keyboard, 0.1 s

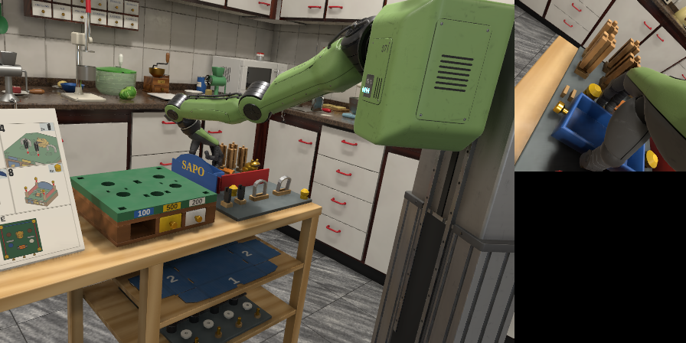R -135 382 1302, 5 100 -7, 81 0 59, 68, tips 15 6 124, 24 88 125, 6 88 125, -10 40 66. Base. Camera 1225, 3 28 96, 99 -12 0

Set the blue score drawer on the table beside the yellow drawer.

> x10 thumb 0 8 0 index 0 -7 0 middle 0 -7 0
